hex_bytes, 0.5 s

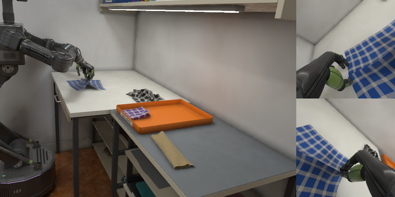R -391 443 1749, 4 100 0, 91 -3 42, 0, tips 14 39 125, 24 49 125, 7 51 126, -10 43 56, -22 42 51. L -485 462 1967, 1 100 1, -91 2 -42, 38, tips 15 -21 125, 25 -74 126, 6 -75 127, -10 -41 62, -21 -39 58. Base. Camera 1318, 2 30 95, 100 -7 0

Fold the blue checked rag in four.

7EF7DD671810804814FFF80080080080080080080080080080080080080080080083C81276C80080080087C8008008008027EF8068008008008018078337FD7FE80F800800800
